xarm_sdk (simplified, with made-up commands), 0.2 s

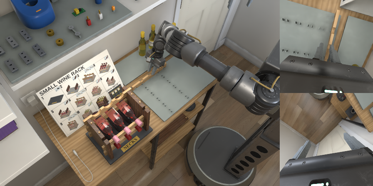R 431 -421 291, 0 0 -100, 68 74 0, 110. L 622 182 100, 4 27 -96, 99 -17 -1, 22. Base. Camera 135 903 1216, 34 -42 -84, -78 -62 0
right.set_servo_cartesian([431.3, -420.7, 290.8, 179.9, 0.0, 137.3])
right.set_gripper_position(850)
left.set_servo_cartesian([622.0, 181.9, 100.4, -179.5, -15.6, 80.0])
left.set_gripper_position(169)
base.move(0.0, 0.0, 0.0)

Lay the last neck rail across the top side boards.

right.set_servo_cartesian([431.0, -420.2, 291.1, 179.9, 0.0, 137.3])
left.set_servo_cartesian([635.3, 171.2, 83.4, -180.3, -15.3, 80.1])
base.move(0.0, 0.1, 0.0)
